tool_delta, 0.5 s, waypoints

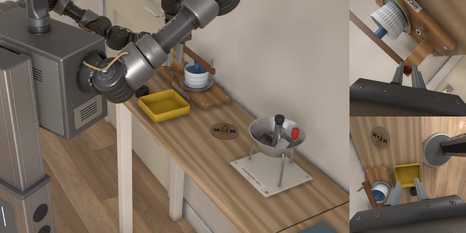R 27 876 1685, 0 100 0, -80 0 -59, 34. L -3 982 1991, 90 33 29, -43 51 74, 20. Base. Camera 1114, 2 55 84, 100 -3 0

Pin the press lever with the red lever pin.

R500500500 L495500513500500500480 B500500500
